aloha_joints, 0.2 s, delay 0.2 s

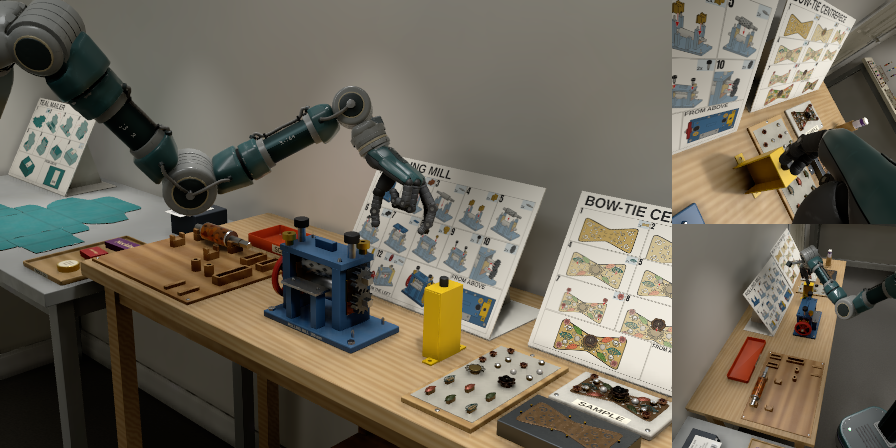R joints 24 29 69 83 -35 -88 15, 217 -727 212, -17 8 -98, -19 -98 -4, 73, tips 15 4 124, 24 94 126, 6 91 125, -10 40 66, -22 39 60. Torso joints 891. Base. Camera -1207 -813 648, 95 13 -29, 14 -99 0
[0.425, 0.508, 1.196, 1.444, -0.618, -1.529, 0.264, 0.76, 0.015, 0.004, 0.124, 0.024, 0.094, 0.126, 0.006, 0.091, 0.125, -0.010, 0.040, 0.066, -0.022, 0.039, 0.060, 0.891, 0.000, 0.000, 0.000]

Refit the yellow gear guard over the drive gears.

[0.334, 0.565, 1.325, 1.430, -0.318, -1.437, -0.069, 0.78, 0.015, 0.002, 0.125, 0.024, 0.092, 0.125, 0.006, 0.092, 0.125, -0.009, 0.040, 0.066, -0.021, 0.039, 0.059, 0.891, 0.000, 0.000, 0.000]
